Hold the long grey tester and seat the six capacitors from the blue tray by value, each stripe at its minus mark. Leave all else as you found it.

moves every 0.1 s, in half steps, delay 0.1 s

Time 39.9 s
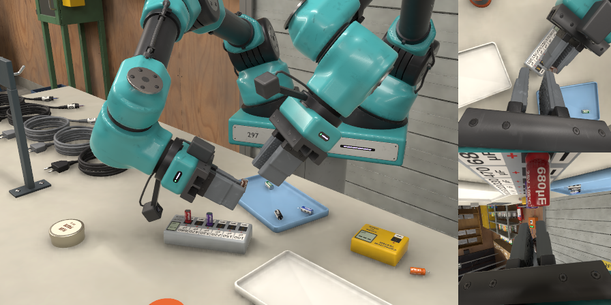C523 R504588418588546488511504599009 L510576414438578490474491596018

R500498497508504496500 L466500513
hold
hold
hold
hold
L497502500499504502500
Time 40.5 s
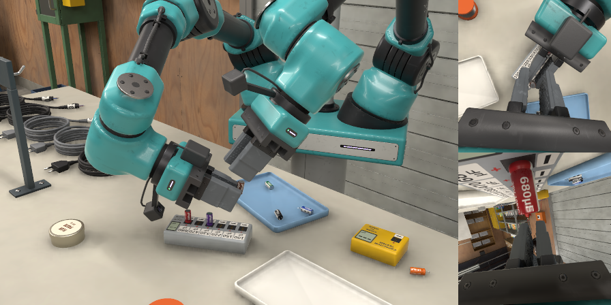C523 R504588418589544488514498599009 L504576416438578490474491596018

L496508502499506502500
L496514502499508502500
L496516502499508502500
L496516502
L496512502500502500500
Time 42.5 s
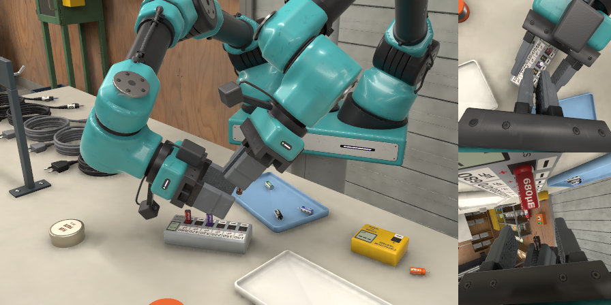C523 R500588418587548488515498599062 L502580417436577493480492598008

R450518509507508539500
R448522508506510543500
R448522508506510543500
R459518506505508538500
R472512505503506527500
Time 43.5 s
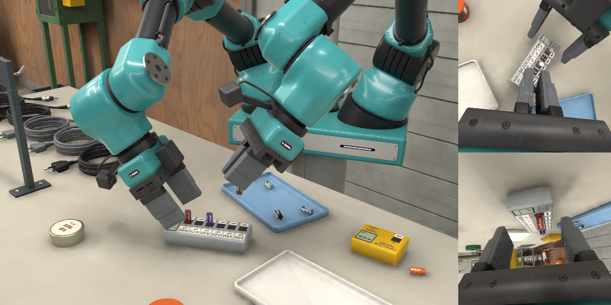C523 R484595421556582486526500597068 L502580417436577493480492598008

R500516500 L503506492514476483500
R500522500 L504512491518462478500
R502522501 L510514490516454474500
R500522500500500500495 L511514491513450475500
R500516500 L510514492508446479500
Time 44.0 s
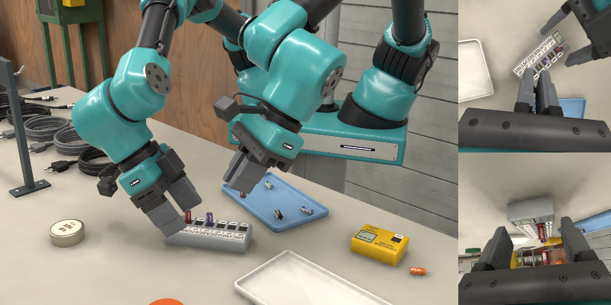C523 R484599421556581486526499597068 L504582414454588488450486586008

R500510500 L513514492502446480500
R500506500500500500478 L515510493497448483500
R500504500 L515510496491452489500
L514508498487454494500
L511510498485454497500
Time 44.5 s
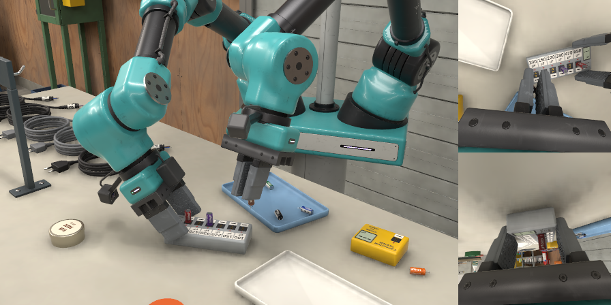C523 R484601421556581486526500597055 L508586413478593470415497553008

L502514501482458502500
L495518504482460505500
L488518504487472505500
L483518503491486503500
L488520504
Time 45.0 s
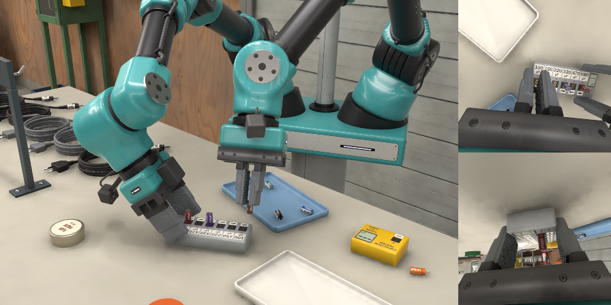C523 R484601421556581486526500597055 L507590413490587452403501523008

L494518501
L498514499
hold
hold
hold
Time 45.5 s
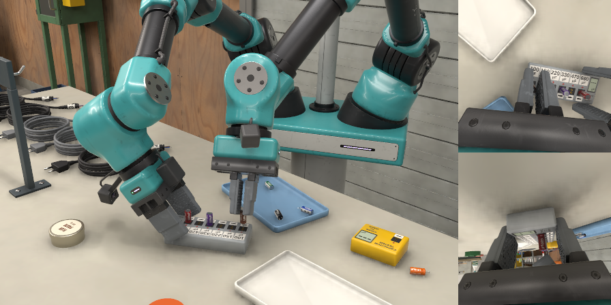C523 R484601421556581486526500597055 L506593414490587451402501522008

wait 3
L500502500
L500504500502498501500
L500506500
L500504500
L500504500
L500504500
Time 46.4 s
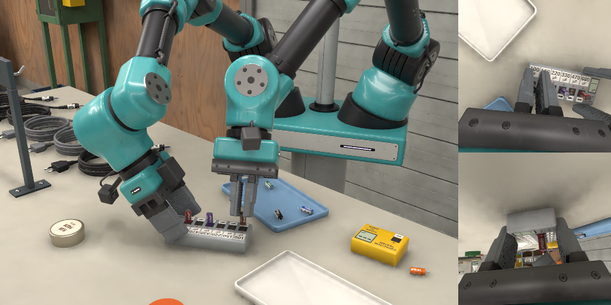C523 R484601421556581486526500597055 L506594414490587452402500521008

L500506500
L500508500
hold
hold
hold
L500508500
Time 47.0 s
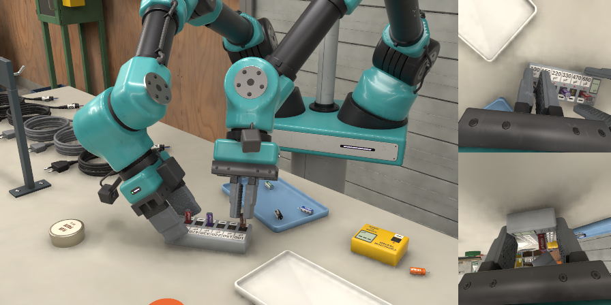C523 R484601421556581486526500597055 L506595414490587452402500521008

L500510500
L500512500
L500514500
L500514500
L500512500
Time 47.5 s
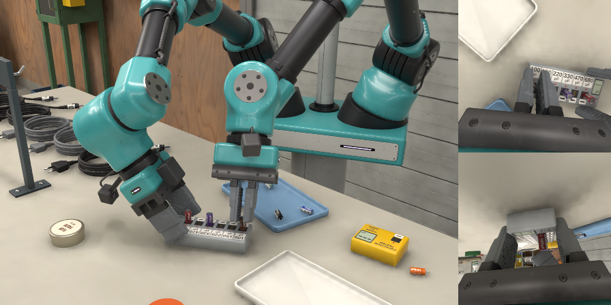C523 R484601421556581486526500597055 L506596414490587452402500521008

hold
hold
L500510500
R500502500499500502513 L500506500500500500510
hold
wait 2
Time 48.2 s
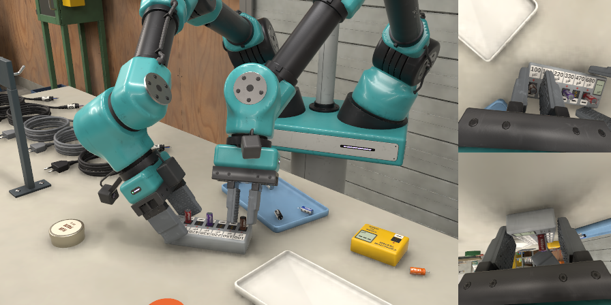C523 R484602421556582485526500597067 L506597414490587452402500521018

R500496500 L500496500
R500480500 L500486500
R500464500 L503472500
R500452500 L525450493
R500448500500500500460 L553434483
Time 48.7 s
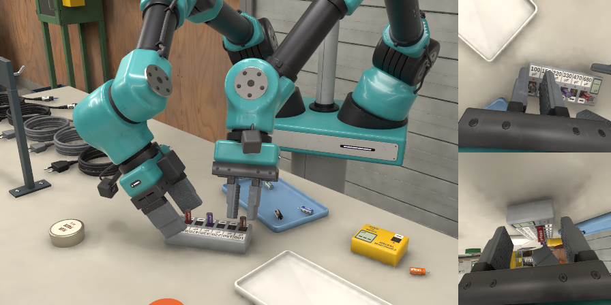C523 R484596421556582485526500597068 L506593414490587452402500521018

R503460500499496502460 L580428476
R506480502495490504460 L598430471501502498500
R519494504483478510462 L602436469503512500500
R530498506473468518500 L593444472506524499500
R533500508472464519500 L559466482507534500500
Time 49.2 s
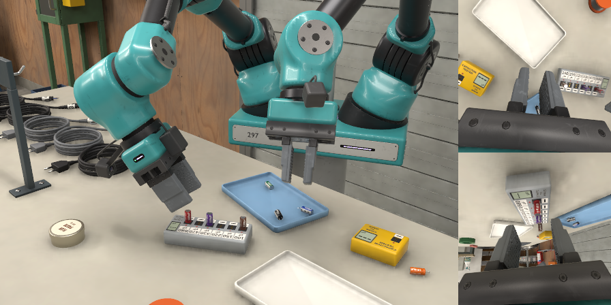C523 R486589422553583484514510599035 L530574406487588454404500527018

R529500508475464519500 L523488492508540503500
R527498507476466520500 L507496497508544503500
R527500507477466518500 L504496498506544502500
R529500508477464518500 L501498498505546503500
R530500506478464521500 L501502498503548507500
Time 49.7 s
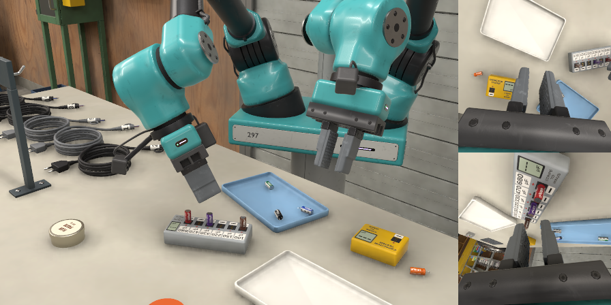C523 R494589424543588480477533592020 L536570404469589468421495561018

R530500506480464522500 L502500501501548508500
R530500506480462522500 L499500502501548508500
R530498509480460522500 L499500502499552512500
R536500508480456525500 L500500500496556517500
R536500508479456527500 L501500498495556518500
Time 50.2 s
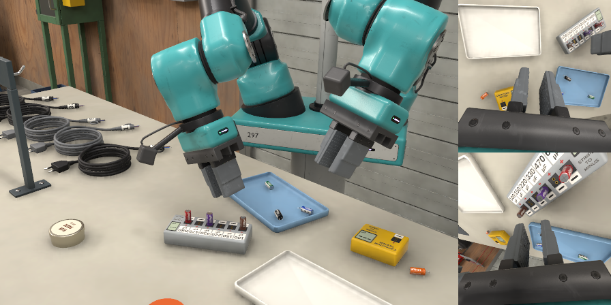C523 R502589426534591476443540572020 L536571405452586485453489588018

R540500509478450531500 L500500500492560521500
R544498511480442535500 L500500500488564528500
R550502513480436540500 L501500498487564530500
R550502513480432542500 L502502501489552526500
R548510512484436540500 L502502501491534520500
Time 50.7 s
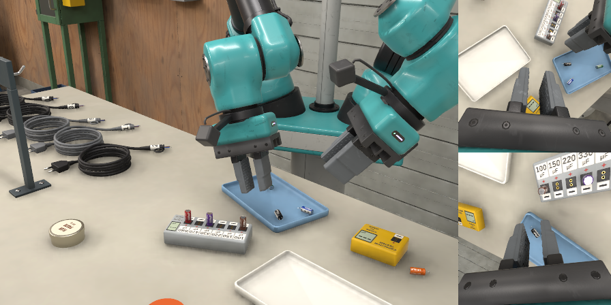C523 R514590429517594470404523518020 L536570405431571513515496599018

R539524507487450532500 L500500500495516511500
R527536507492466521500
R514540505496482512500
R504534501
R500520500
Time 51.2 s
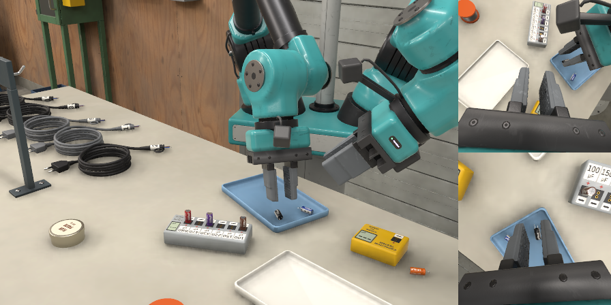C523 R522597431506594467402500482020 L536570405428567519526500597018

R500506500500500500500
hold
hold
R500504500500500500495
R500510500
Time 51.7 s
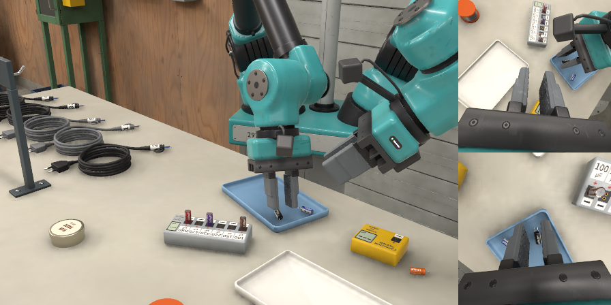C523 R522599430506594467402500482017 L536570405428567519526500597018

R500516500
R500520500
R500520500
R501516498
R501510498
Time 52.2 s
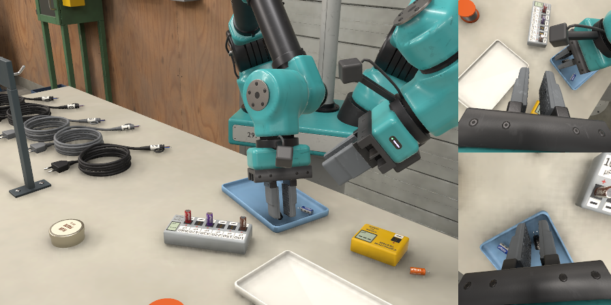C523 R522604430506594467402500482015 L536570405428567519526500597018

R500504500500500500485
hold
hold
hold
R500498500
R500486500
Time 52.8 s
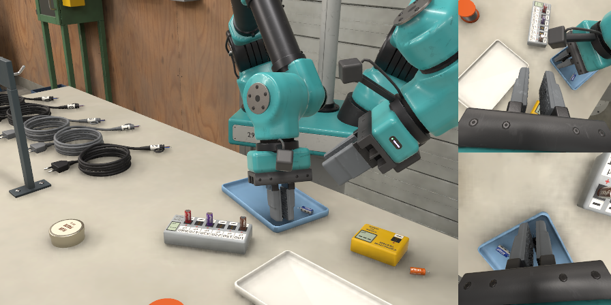C523 R522604430506594467402500482008 L536570405428567519526500597018

R498472499501502498500
R497460498501504496500
R492454497501510491500
R479452492506524477500
R466458489511538464500
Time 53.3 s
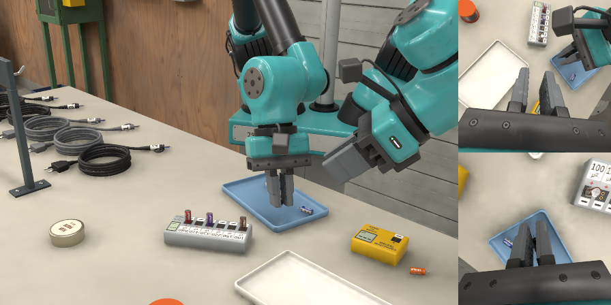C523 R522596430509594467401504485008 L536570405428567519526500597018

R458476487516548453500
R453488487521554446500
R447496485527560441500
R445496484536564438500 L499500502
R444496485545564436500 L478504507
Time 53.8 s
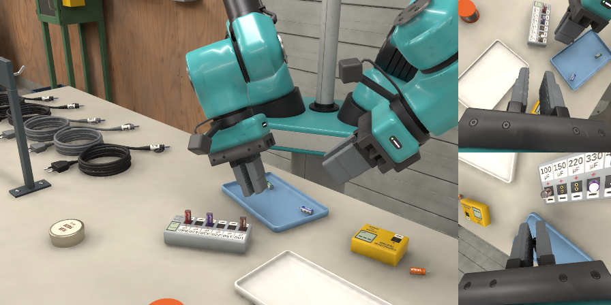C523 R509590426539588473422547541008 L536570405428567519525500597018

R448498488550562435500 L449506518
R448500491556558437500 L418510530
R450498492564554440500 L399510539
R454498492568548445500 L387512543
R463498494567542449500 L387512543
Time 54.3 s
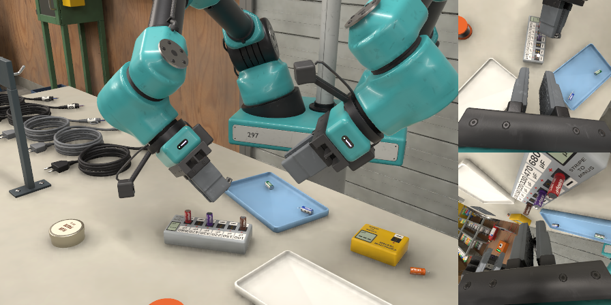C523 R496588423570569482482542589008 L520572411428567519526500597018

R471498497556532458500 L392512539
R480496498541520473500 L404510536
R488498499525510486500 L430508527
R494500498510504492500 L462504515
L488500504
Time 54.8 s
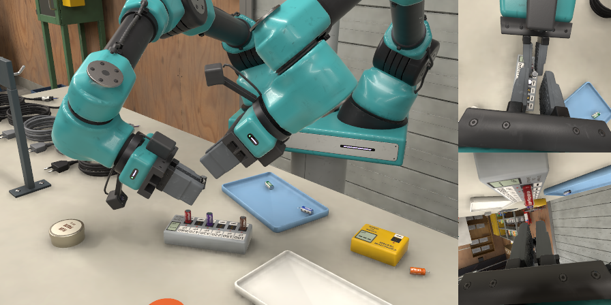C523 R489587422586550489514498599008 L492576421428567519526500597018

R500502500 L497500500
hold
hold
L500500500
L494502501500506500500
L488506504499512502500
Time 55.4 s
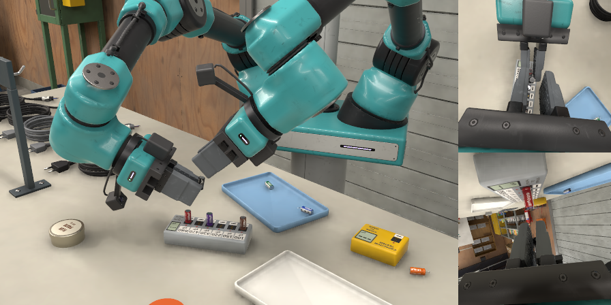C523 R489587422586550489514498599008 L491575421428567519526500597018

L487512505499514502500
L488512504499512502500
L491514503499508502500
L494512501
L498508499
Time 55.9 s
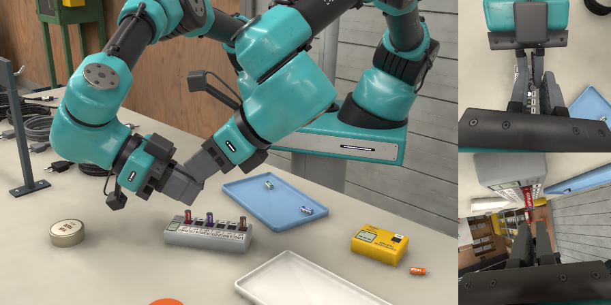C523 R489587422586550489514498599008 L488579422430566526536502593018

hold
hold
L500500500500500500482
hold
hold
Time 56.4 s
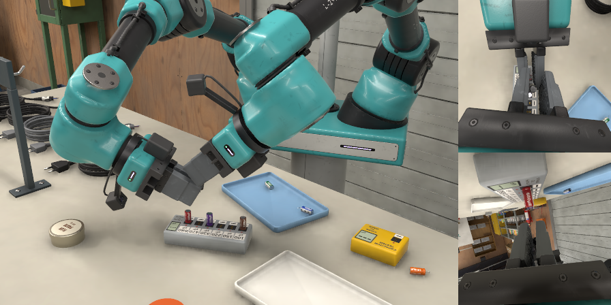C523 R489587422586550489514498599008 L488579422430566526536502593010

hold
R502500501500500500514
hold
R500500500
hold
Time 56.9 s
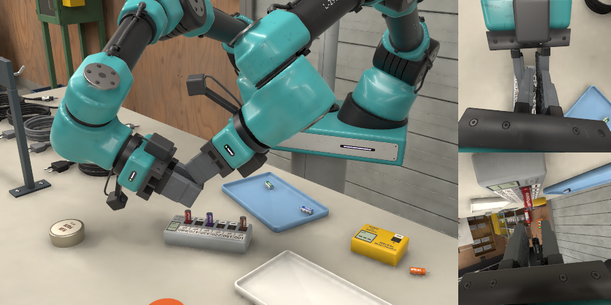C523 R489587422586550489514498599022 L488579422430566526536502593008

R498500499500500500540
R494498501500500500540
R489498502502500501537
R482500502501502506500
R477508501500504510500
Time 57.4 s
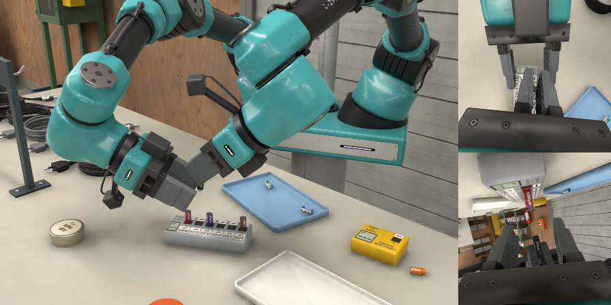C523 R486587422585551489515498599058 L488579422430566526536502593008

R476516503501506516500
R479524502502510521500
R480526501503510524500
R481526499504510522500
R486522500502508518500
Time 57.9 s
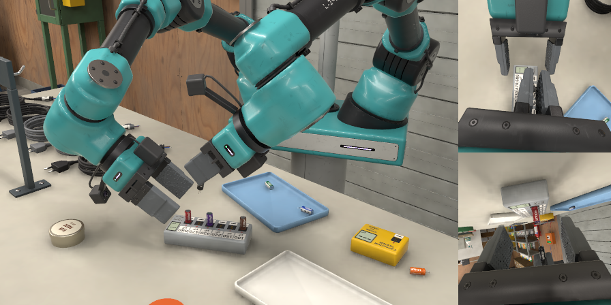C523 R481593422574566484523499597068 L488579422430566526536502593008

R490514500501506513500
R493506500501504508500
hold
R500500500
hold
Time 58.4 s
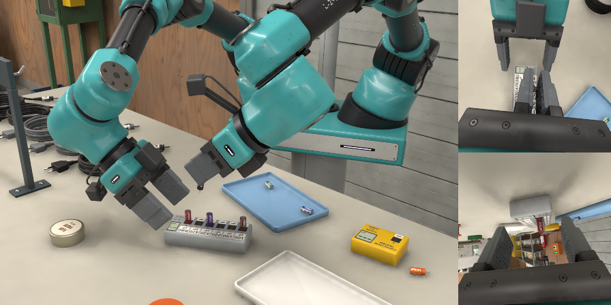C523 R479595422569571482526499597068 L488579422430566526536502593008

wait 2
R500508500 L497506500499496494500
R500518500 L494516501496492488500
R500526500 L493526503497488483500
R501526498498500499494 L493532503497486481500
R501522498 L493538500497488481500
